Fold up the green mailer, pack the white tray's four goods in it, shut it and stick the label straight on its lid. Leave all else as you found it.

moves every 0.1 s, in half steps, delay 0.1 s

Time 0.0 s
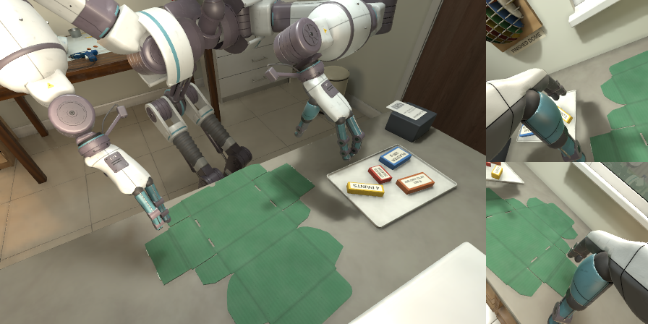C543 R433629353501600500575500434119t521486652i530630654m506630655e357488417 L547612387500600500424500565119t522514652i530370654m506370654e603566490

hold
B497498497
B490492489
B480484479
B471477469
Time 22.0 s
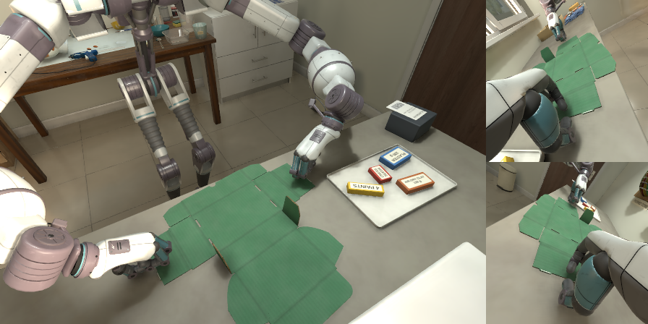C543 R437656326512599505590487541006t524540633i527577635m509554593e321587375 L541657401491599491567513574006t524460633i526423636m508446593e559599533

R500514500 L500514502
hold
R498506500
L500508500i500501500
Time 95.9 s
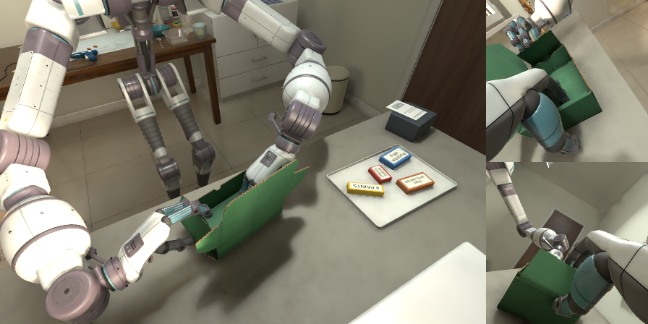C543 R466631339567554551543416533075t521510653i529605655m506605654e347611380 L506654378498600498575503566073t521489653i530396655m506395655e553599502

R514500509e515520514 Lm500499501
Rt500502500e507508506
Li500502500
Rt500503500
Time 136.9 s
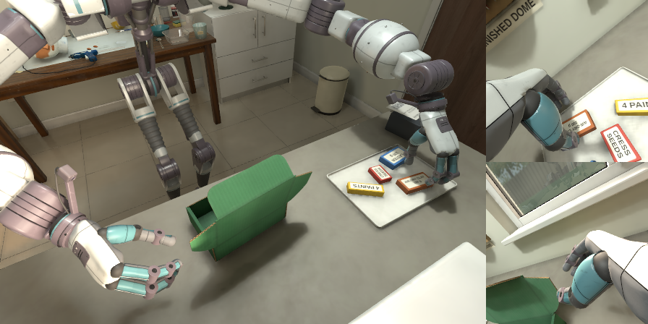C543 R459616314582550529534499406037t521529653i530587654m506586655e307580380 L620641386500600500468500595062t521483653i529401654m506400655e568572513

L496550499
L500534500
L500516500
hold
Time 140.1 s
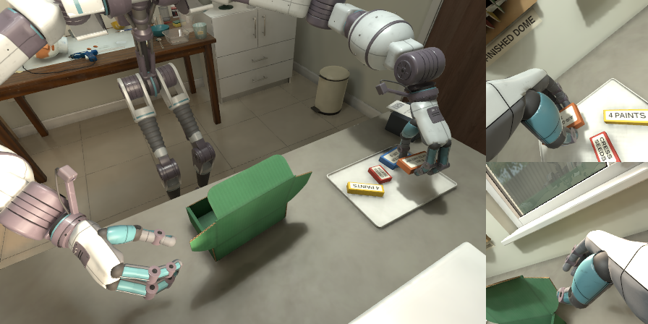C543 R459616314582550529534499406037t521529653i530587654m506586655e307580380 L610630386500600499466501594043t522475653i529412654m505412654e570567519

L385496509500494502500e504500530
L383496509500492502500e501504521
L385496511500492500500e501504515
L385500511502492500500
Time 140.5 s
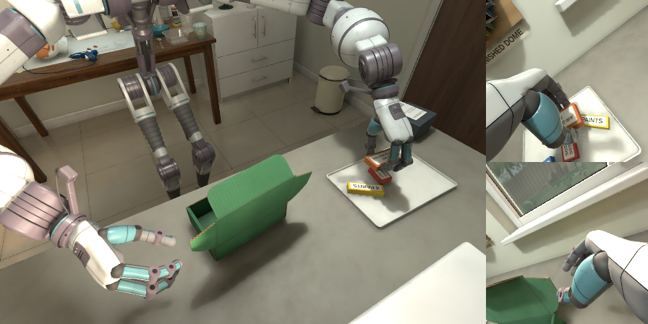C543 R459616313582550529534499406037t521529653i530587654m506586655e307580380 L586629387500600499461501592043t522475653i529412654m505412654e571567526

L385498509502494500500
L383494509502494502500
L383496509502494502500e495510485
L385496509500492500500e494510480
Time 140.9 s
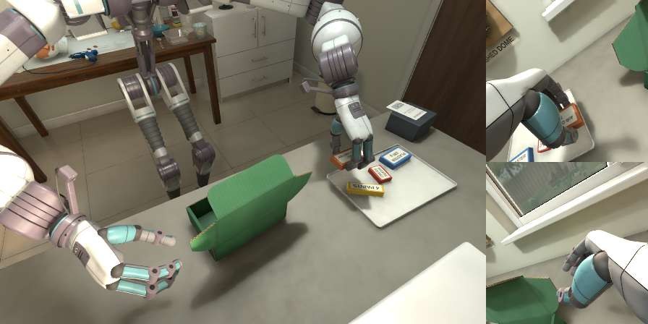C543 R459616314582550529534499406037t521529653i530587654m506586655e307580380 L562629390500600500456500590043t522475653i529412654m505412654e570570527

L385496509500492500500e494514474
L384498507502494500500e491520465
L385500501502494500500e488522452
L388498487502494500500e482522434
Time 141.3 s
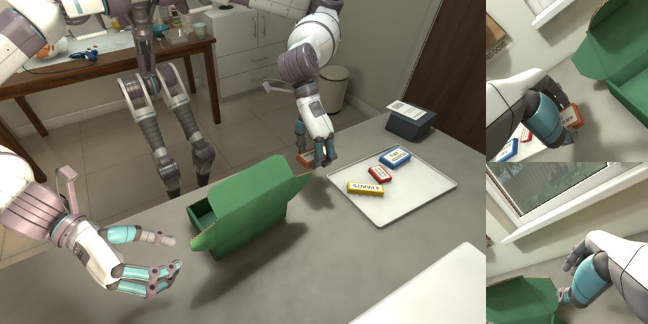C543 R459617314581550529534500406037t521529653i530587654m506586655e307580380 L538628391500600499451501587043t522475653i529412654m505412654e569573522

L387500473502494500500e475524419
L394500453502496500500e468524405
L401504439500496500500e462524397
L407504430e456522394
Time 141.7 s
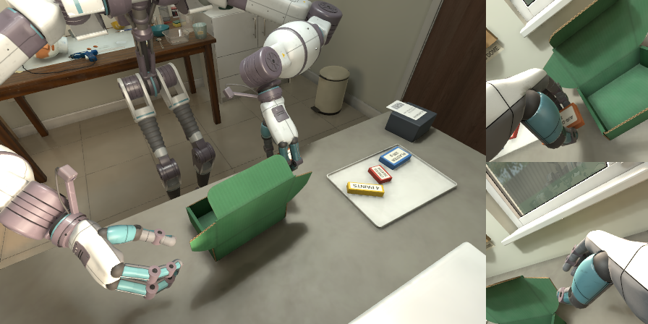C543 R459616314582550529534499406037t521529653i530587654m506586655e307580380 L516628386500600500448500585043t522475653i529412654m505412654e564578506

L408504428500498500500e450520394
L410502428500498500500e445516397
L410504428500498500500e440514400
L410504428500498500500e436512403
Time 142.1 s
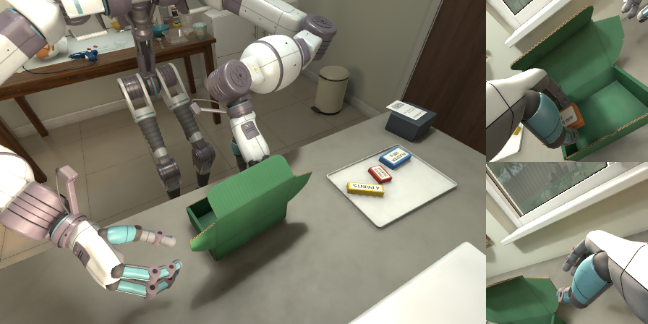C543 R459616313581550529534499406037t521529653i530587654m506586655e307580380 L497629371500600500446500584043t522475653i529412654m505412654e554582484

L411506431500496500500e432512409
L424520438e435514426
L440536449e444520446
L468554468e465526476
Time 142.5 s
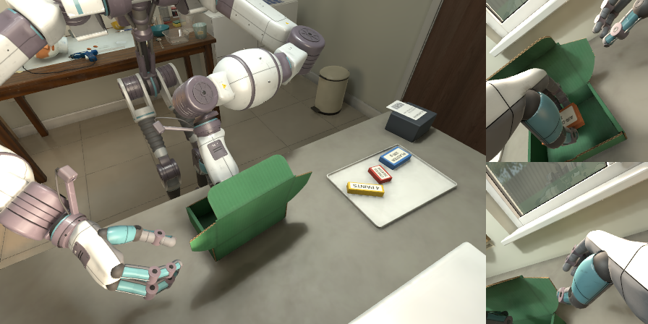C543 R459616313581550529534500406037t521529653i530587654m506586655e307580380 L479632357499600501444499583043t522475653i529412654m505412654e541585465

L490568488498500500500e482532498
L505574495e491532512
L507570497e491530512
L502554500e493524511
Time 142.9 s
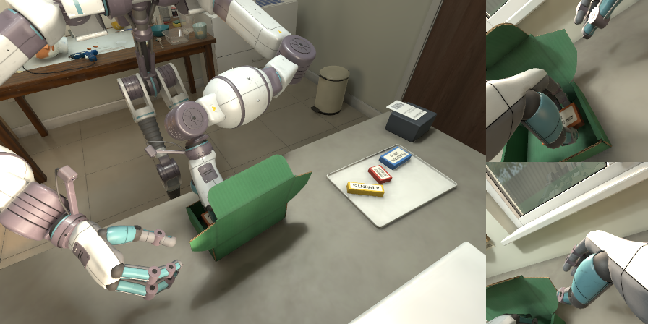C543 R459616314581550529534499406037t521529653i530587654m506586655e307580380 L476644352500600500444500583043t522475653i529412654m505412654e535590462

L500534500e496516507
L500514500
hold
hold
